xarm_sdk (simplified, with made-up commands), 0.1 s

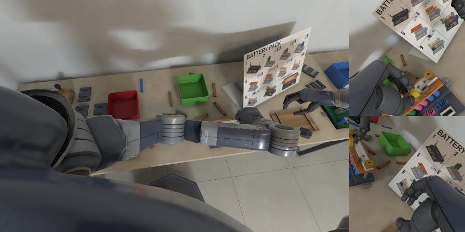R 590 -324 992, -9 15 -98, 38 92 11, 32, tips 15 23 124, 24 70 125, 6 70 125, -10 40 66, -22 40 59. L 442 -146 996, 9 5 -99, -92 -37 -10, 4, tips 15 -36 124, 23 -55 125, 6 -55 125, -10 -43 56, -22 -42 51. Base. Head 22 62. Camera 94 21 1560, 43 18 -88, 37 -93 0
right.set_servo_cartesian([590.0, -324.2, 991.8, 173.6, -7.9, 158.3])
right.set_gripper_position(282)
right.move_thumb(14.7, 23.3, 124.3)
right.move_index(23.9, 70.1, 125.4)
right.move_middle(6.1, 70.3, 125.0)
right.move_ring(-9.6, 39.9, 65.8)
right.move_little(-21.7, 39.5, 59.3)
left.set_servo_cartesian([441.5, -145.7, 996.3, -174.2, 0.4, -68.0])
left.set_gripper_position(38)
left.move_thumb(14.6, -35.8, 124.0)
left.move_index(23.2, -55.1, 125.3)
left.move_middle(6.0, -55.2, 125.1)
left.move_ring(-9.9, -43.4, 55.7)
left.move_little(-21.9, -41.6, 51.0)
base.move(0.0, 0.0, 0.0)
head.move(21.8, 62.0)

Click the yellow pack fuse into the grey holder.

right.set_servo_cartesian([589.9, -324.1, 991.7, 173.6, -7.9, 158.3])
right.set_gripper_position(284)
right.move_thumb(14.7, 22.9, 123.8)
right.move_ring(-9.6, 39.8, 65.8)
right.move_little(-21.6, 39.5, 59.4)
left.set_servo_cartesian([419.9, -174.6, 966.2, -170.9, 0.3, -62.8])
left.set_gripper_position(0)
left.move_thumb(15.6, -48.4, 119.9)
left.move_index(22.2, -48.6, 122.7)
left.move_middle(5.6, -49.2, 122.4)
left.move_ring(-10.2, -42.8, 55.7)
left.move_little(-21.5, -41.6, 51.0)
base.move(0.1, 0.0, 0.0)
